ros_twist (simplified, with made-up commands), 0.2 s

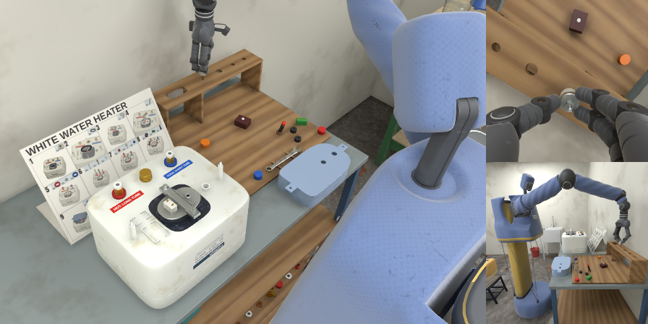R 993 -348 222, 1 1 -100, -54 84 0, 18, tips 0 -20 176, 15 20 178, -15 21 178. Base. Camera -84 528 1113, 50 -52 -70, -67 -74 7

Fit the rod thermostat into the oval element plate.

twist: {linear: {x: 0.003, y: -0.003, z: 0.097}, angular: {x: 0.00, y: 0.00, z: 0.00}}
gripper: {position: 0.004}
thumb: {thumb_x: 0.000, thumb_y: 0.000, thumb_z: 0.000}
index: {index_x: 0.000, index_y: 0.000, index_z: 0.000}
middle: {middle_x: 0.000, middle_y: 0.000, middle_z: 0.000}
cmd_vel: {linear: {x: 0.000, y: 0.000}, angular: {z: 0.00}}
